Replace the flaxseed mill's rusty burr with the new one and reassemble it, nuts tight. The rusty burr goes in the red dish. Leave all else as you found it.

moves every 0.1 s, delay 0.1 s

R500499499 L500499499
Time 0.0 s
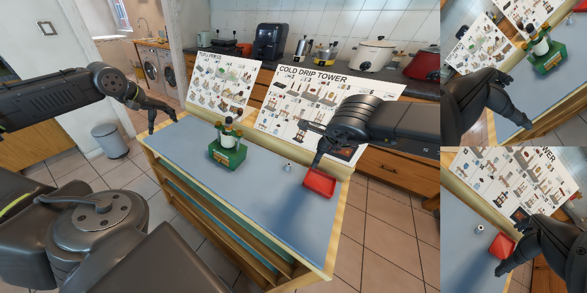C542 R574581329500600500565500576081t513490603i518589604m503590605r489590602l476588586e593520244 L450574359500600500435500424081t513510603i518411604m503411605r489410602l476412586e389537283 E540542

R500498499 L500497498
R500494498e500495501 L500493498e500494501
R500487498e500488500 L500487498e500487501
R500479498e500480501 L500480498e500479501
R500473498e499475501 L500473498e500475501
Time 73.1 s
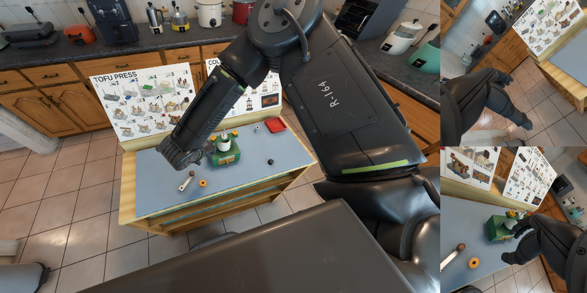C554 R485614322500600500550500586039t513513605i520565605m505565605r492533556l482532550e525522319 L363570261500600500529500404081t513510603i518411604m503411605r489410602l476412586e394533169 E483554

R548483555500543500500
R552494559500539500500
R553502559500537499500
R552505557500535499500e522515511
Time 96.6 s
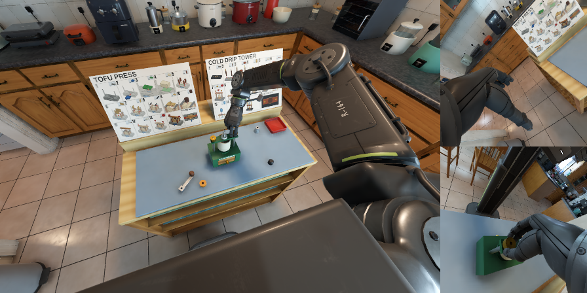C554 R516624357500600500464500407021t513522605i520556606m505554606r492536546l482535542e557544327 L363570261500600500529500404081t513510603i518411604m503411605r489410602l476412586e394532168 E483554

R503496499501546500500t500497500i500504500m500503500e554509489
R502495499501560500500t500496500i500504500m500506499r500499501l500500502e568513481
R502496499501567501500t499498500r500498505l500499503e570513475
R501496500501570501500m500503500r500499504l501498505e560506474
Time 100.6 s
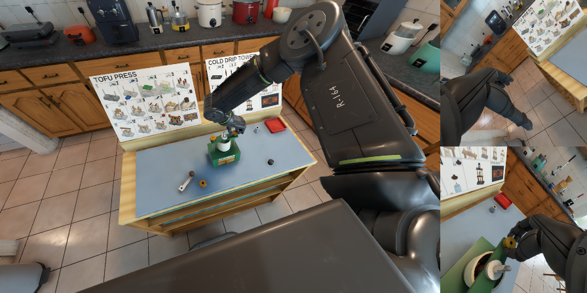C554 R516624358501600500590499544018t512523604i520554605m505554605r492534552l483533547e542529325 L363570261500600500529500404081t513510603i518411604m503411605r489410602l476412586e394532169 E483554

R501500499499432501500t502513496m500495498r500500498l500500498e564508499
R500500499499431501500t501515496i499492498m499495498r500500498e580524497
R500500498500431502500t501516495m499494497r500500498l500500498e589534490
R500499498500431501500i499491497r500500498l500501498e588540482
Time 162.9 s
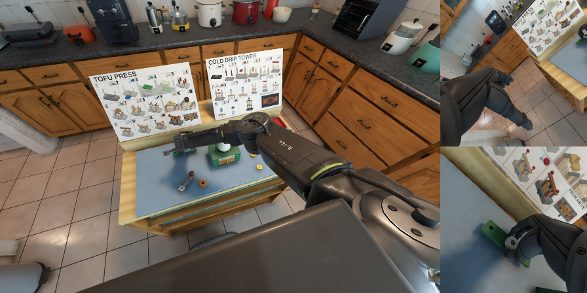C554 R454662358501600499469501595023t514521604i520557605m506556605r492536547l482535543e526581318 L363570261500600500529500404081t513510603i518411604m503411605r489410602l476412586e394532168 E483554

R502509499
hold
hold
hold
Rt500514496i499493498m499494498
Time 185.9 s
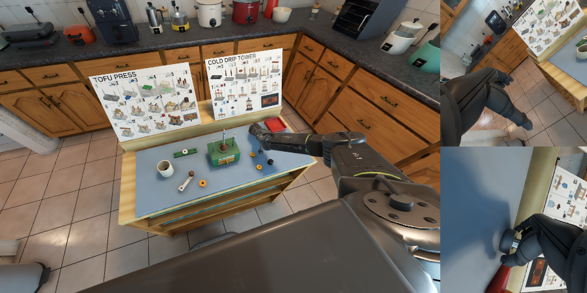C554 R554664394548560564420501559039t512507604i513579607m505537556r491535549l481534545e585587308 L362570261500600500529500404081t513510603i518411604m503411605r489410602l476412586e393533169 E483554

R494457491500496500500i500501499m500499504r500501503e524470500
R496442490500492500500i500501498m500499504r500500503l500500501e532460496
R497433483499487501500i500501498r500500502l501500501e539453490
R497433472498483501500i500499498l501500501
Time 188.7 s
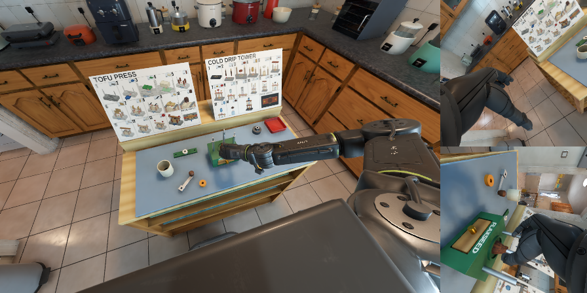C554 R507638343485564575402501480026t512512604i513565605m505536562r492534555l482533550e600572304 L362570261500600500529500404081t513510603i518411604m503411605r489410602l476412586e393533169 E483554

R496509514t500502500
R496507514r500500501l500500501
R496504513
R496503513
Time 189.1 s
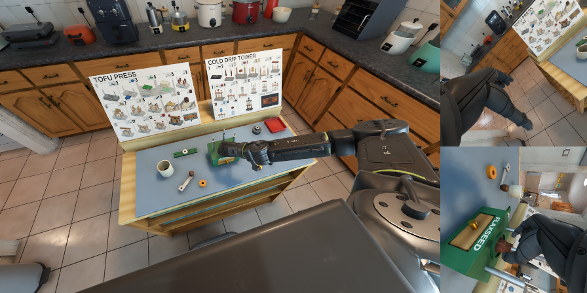C554 R505641348485564575402500480022t512515604i513564605m505536563r492534555l482533550e597574306 L362570261500600500529500404081t513510603i518411604m503411605r489410602l476412586e393533169 E483554

R497501512
R497501511
R499500507
hold
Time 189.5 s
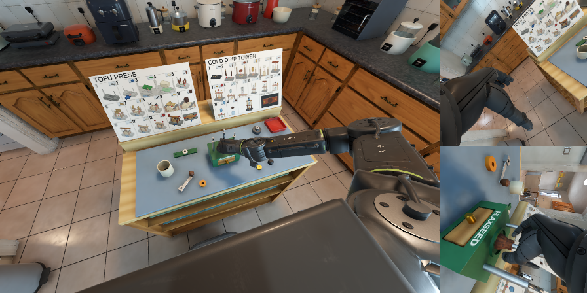C554 R504642352485564575402500480023t512515604i513564605m505536563r492534555l482533550e595574307 L362570261500600500529500404081t513510603i518411604m503411605r489410602l476412586e393533169 E483554

hold
hold
Rt500503500i500498500
Rt500505500i500496500
Rt500505500i500496500
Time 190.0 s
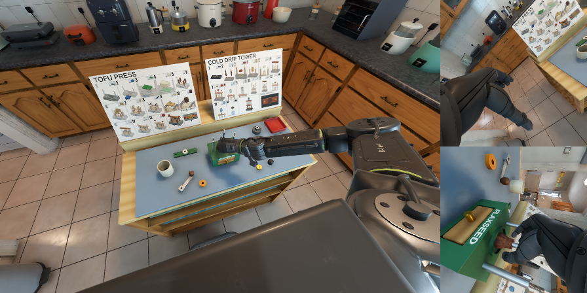C554 R504642353485564575402501480021t513516604i513563605m505536563r492534555l482533550e595574308 L362570261500600500529500404081t513510603i518411604m503411605r489410602l476412586e393533169 E483554

Rt500504500i500496500
Rt500504500i500496500
Rt500504500i500496500
Rt500504500i500496500
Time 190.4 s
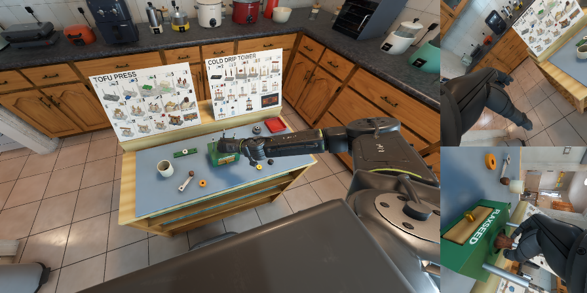C554 R504642353485564575402501480013t513521604i513558605m505536563r492534555l482533550e595574308 L362570261500600500529500404081t513510603i518411604m503411605r489410602l476412586e393533169 E483554

Rt500504500i500496500
Rt500504500i500496500
Rt500504500i499500500
Rt500503499i500496499m500500499
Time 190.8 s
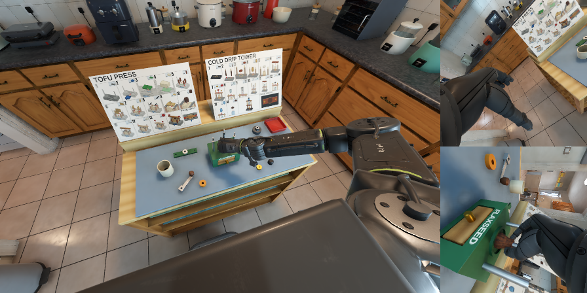C554 R504642353485564575402501480008t513525605i513555606m505536563r492534555l482533550e595574308 L362570261500600500529500404081t513510603i518411604m503411605r489410602l476412586e393533169 E483554

Rt501510497i502489497m500500498r500500498l500500498
Rt501515494i503483494m500500497
Rt502516494i503483494m500500497r500500497l501500498
R500498499t501517494i502483494m500500497l501501498
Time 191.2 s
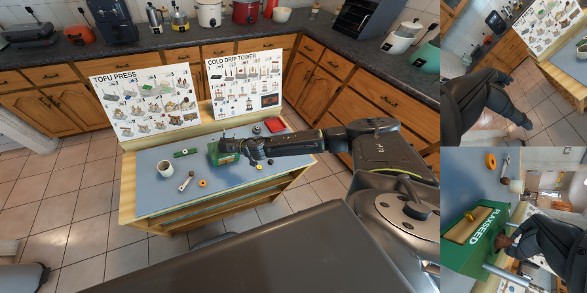C554 R504642353485564575402501480006t513526604i513553605m505536560r492534554l482533548e595574308 L362570261500600500529500404081t513510603i518411604m503411605r489410602l476412586e393533169 E483554

R500489499m500500497r500500498
R500478499r500500498l500500498
R501463500m500500497r500500498l500500498
R501452499e508462505
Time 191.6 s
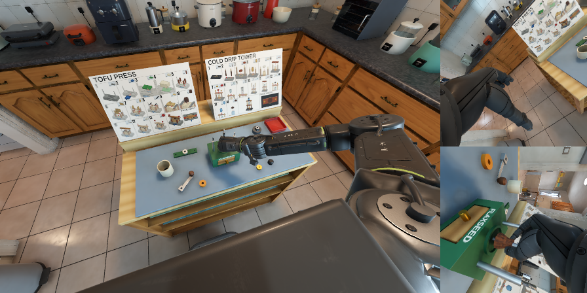C554 R504638353485564575402500480006t513526604i513553605m506536557r492534551l482534546e595572308 L362570261500600500529500404081t513510603i518411604m503411605r489410602l476412586e393533169 E483554

R501445499m500500497r500500498l500500498
R500443499
R501442500
R501442500t502517494m500501499r500501498l500501499
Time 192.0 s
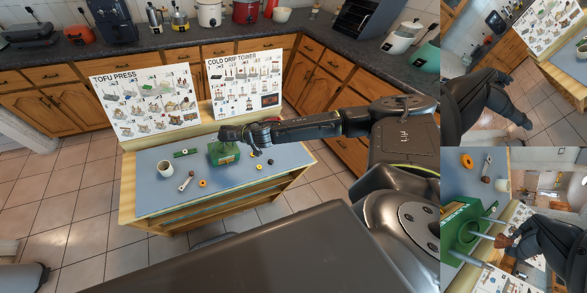C554 R504620353485564575402500480006t512526604i513553605m506536554r492534549l482534544e598560309 L362570261500600500529500404081t513510603i518411604m503411605r489410602l476412586e393533169 E483554

R504442502
R510445506500501500500
R527459519500507500500
R545476531500514500500
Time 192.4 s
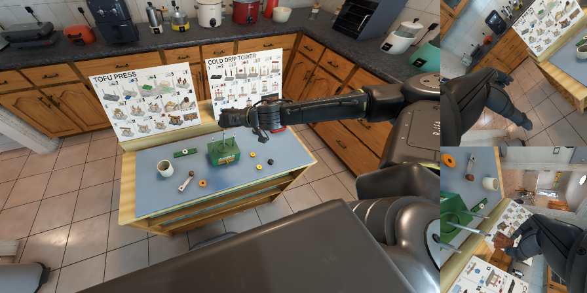C554 R506601354486564575402501481006t512526604i513553605m506537553r492535548l482535543e600547307 L362570261500600500529500404081t513510603i518411604m503411605r489410602l476412586e393533169 E483554

R559491541500519500500
R565499545500521500500m500501499r499501499l500501499e520510478
R568502547500521500500
R568503547500521500500
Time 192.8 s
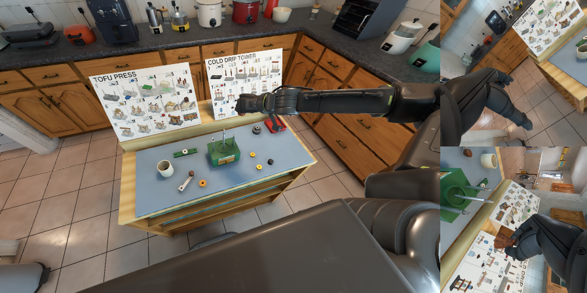C554 R524598367501564576400500501007t512526604i513553605m506538553r491535547l482535543e607544300 L362570261500600500529500404081t513510603i518411604m503411605r489410602l476412586e393533169 E483554

R568502547501521500500
R568503547501521500500
R567505547501522499500
R566510547500524499500
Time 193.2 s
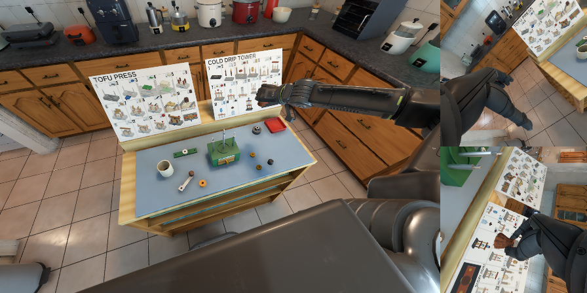C554 R547599383518565574403500524007t512526604i513553605m506538552r491536547l481536542e611547296 L362570261500600500529500404081t513510603i518411604m503411605r489410602l476412586e393533169 E483554

R562519545500527499500
R558529542500529500500
R550541536501527499500
R542551530501524499500
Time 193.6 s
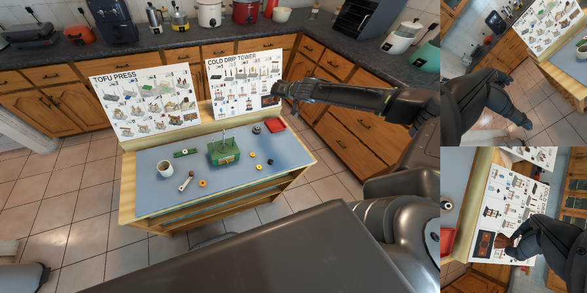C554 R568606398540565565415500552007t512526604i513553605m506538552r491536547l481536542e608549299 L362570261500600500529500404081t513510603i518411604m503411605r489410602l476412586e393533169 E483554

R531561522501522499500
R522567516501521500500
R512571509501520500500
R506571505501518500500
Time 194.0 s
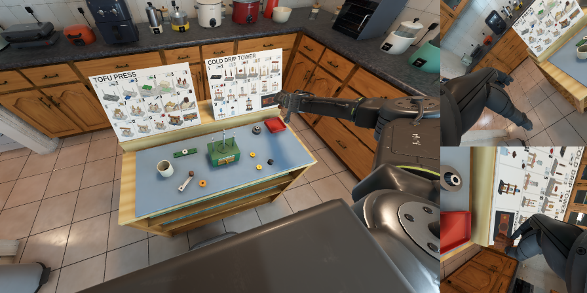C554 R580626406555565553431501572007t512526604i513553605m506538552r491536547l481536542e601559306 L362570261500600500529500404081t513510603i518411604m503411605r489410602l476412586e393533169 E483554

R501563501501516499500e464540516
R499552499501513499500e466534513
R498533498
hold
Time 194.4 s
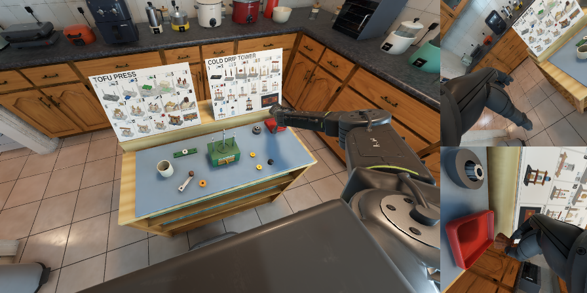C554 R581646407564564542444500583007t512526604i513553605m506538552r491536547l481536542e590572312 L362570261500600500529500404081t513510603i518411604m503411605r489410602l476412586e393533168 E483554

hold
hold
hold
hold
hold
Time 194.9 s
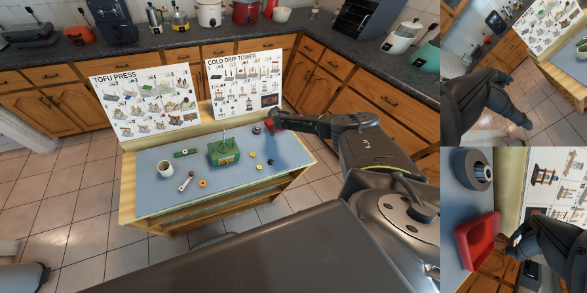C554 R581649406565564541446500584007t512526604i513553605m506538552r491536547l481536542e587575313 L362570261500600500529500404081t513510603i518411604m503411605r489410602l476412586e393533169 E483554

hold
R499499499
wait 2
R500507498501500499500
R500515497
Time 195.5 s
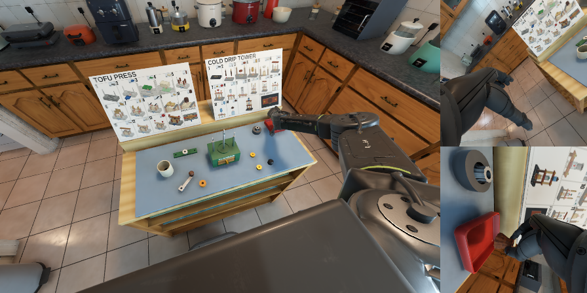C554 R580649406565564542446500584007t512526604i513553605m506538552r491536547l481536542e587575313 L362570261500600500529500404081t513510603i518411604m503411605r489410602l476412586e393533169 E483554

R500522497501500498500
R499523498
R500521498
R500517498
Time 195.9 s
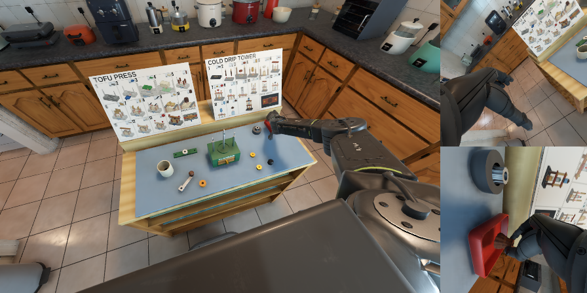C554 R580656406566562542446501584007t512526604i513553605m506538552r491536547l481536542e583580313 L362570261500600500529500404081t513510603i518411604m503411605r489410602l476412586e393533169 E483554

hold
hold
R500500499
hold
